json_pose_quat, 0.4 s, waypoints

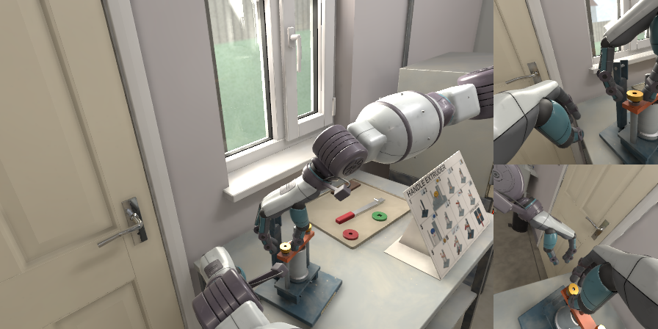R 739 -245 178, 3 1 -100, 98 17 3, 26, tips 18 33 154, 33 80 154, 9 80 154. L 833 -165 116, 0 -48 -88, -79 54 -30, 20, tips 22 -38 153, 30 -78 154, 6 -78 155. Base. Camera 575 329 663, 34 -84 -42, -94 -33 -9
{"right": {"position": [0.739, -0.245, 0.178], "rotation": [0.008, 0.643, 0.766, 0.011], "gripper": 0.026, "thumb": [0.018, 0.033, 0.154], "index": [0.033, 0.080, 0.154], "middle": [0.009, 0.080, 0.154]}, "left": {"position": [0.833, -0.165, 0.116], "rotation": [0.108, 0.425, -0.871, 0.223], "gripper": 0.020, "thumb": [0.022, -0.038, 0.153], "index": [0.030, -0.078, 0.154], "middle": [0.006, -0.078, 0.155]}, "base": [0.000, 0.000, 0.000]}

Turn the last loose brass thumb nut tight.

{"right": {"position": [0.741, -0.225, 0.177], "gripper": 0.023, "thumb": [0.024, 0.037, 0.153], "index": [0.034, 0.080, 0.155]}, "left": {"position": [0.833, -0.164, 0.116], "middle": [0.005, -0.078, 0.154]}}
